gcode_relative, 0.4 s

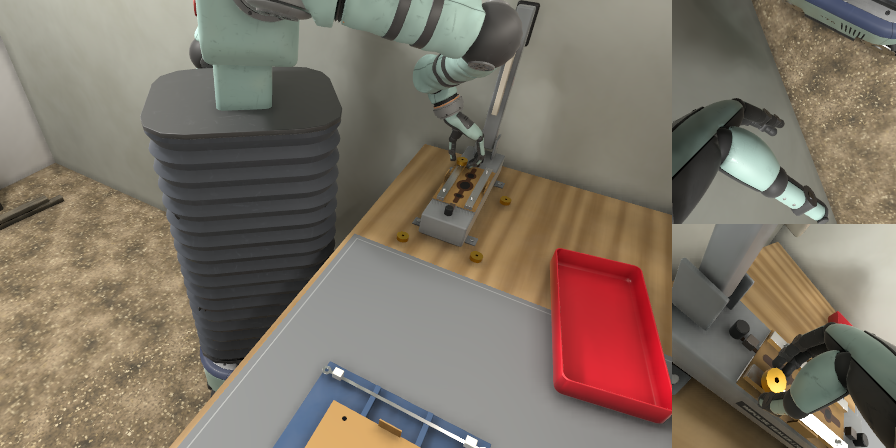R 450 -97 841, -1 0 -100, 74 -67 -1, 28, tips 13 19 105, 20 59 105, 5 60 105. L -102 383 500, -68 30 -67, -70 0 71, 81, tips 13 10 103, 18 -89 104, 3 -89 105. Base. Camera -2 -906 1366, 15 75 -64, 98 -17 3

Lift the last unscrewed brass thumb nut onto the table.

T1 G91 G1 X0.7 Y0.1 Z0.1 A0.0 B0.1 C1.0 S19.4
T1 M100 (thumb) 0.1 5.9 0.0
T1 M100 (index) 0.0 -4.1 0.0
T1 M100 (middle) 0.0 -4.7 0.0
